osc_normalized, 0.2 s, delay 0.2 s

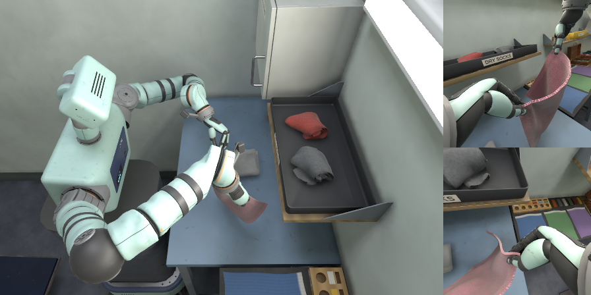R 482 -161 353, -15 56 -82, 59 -61 -53, 0, tips 13 31 104, 18 40 105, 3 38 106. L 432 35 295, -5 -61 -79, -96 24 -12, 0, tips 13 -34 105, 18 -42 105, 2 -39 106. Base. Camera 464 -589 1072, -2 63 -77, 100 0 -2

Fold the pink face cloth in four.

[-0.016, -0.024, -0.086, 0.017, 0.039, 0.063, 1.00, 0.000, 0.000, 0.000, 0.000, 0.000, 0.000, 0.000, 0.000, 0.000, 0.027, 0.053, 0.113, 0.122, -0.059, -0.010, 1.00, 0.000, 0.000, 0.000, 0.000, 0.000, 0.000, 0.000, 0.000, 0.000, 0.000, 0.000, 0.000]
